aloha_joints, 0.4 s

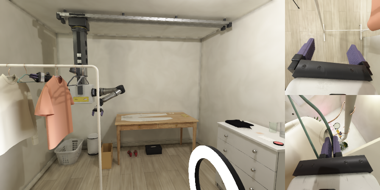R joints 72 3 -16 84 -43 -69 134, 704 -258 1537, 79 -57 21, -32 -9 94, 9. L joints 114 64 -138 133 34 -49 -98, 467 289 1088, 63 -11 -77, -18 -98 0, 94. Torso joints 537. Base. Camera 2217 633 1498, -99 11 -10, 11 99 0
[1.990, 1.125, -2.407, 2.322, 0.598, -0.863, -1.704, 1.00, 1.260, 0.049, -0.279, 1.461, -0.754, -1.205, 2.342, 0.09, 0.537, 0.000, 0.000, 0.000]

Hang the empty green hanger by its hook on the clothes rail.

[1.990, 1.125, -2.407, 2.322, 0.598, -0.863, -1.704, 1.00, 1.258, 0.049, -0.279, 1.462, -0.755, -1.206, 2.342, 0.52, 0.537, 0.000, 0.000, 0.000]
